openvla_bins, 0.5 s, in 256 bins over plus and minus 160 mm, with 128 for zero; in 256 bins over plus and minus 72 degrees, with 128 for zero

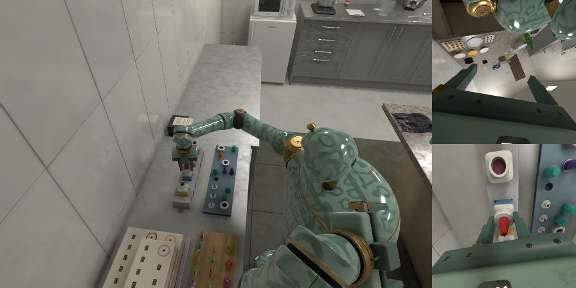R -138 114 1187, -1 72 69, 100 0 0, 39. L 282 167 419, 81 11 58, -4 -97 24, 110. Base. Camera 1846, 0 -72 -69

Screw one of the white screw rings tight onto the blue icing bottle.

128 127 127 128 177 175 77 128 128 128 128 128 128 255 128 128 128
